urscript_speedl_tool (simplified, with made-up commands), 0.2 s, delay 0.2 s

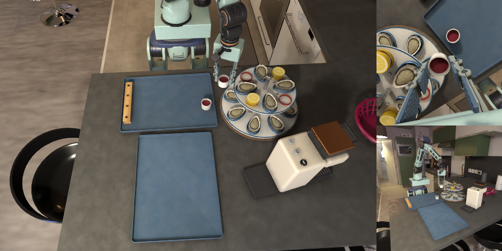R 135 794 732, 0 100 -1, -93 1 37, 43. Base. Camera 973, -1 84 54, 100 1 0

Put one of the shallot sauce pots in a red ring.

speedl(in_tool([-0.157, -0.121, -0.024, -0.02, -0.01, 0.49]), a=5)
rq_move(180)
set_base([0.000, 0.000, 0.00])
